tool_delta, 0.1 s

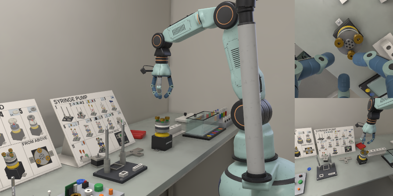R 66 177 1402, 0 100 0, 23 0 97, 30, tips 0 -23 147, 20 11 147, -20 11 147. Base. Camera 1340, 0 13 99, 100 -1 0

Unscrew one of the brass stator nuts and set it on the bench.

R497498521500500551501t500500499i500501499m500501499 B500500500
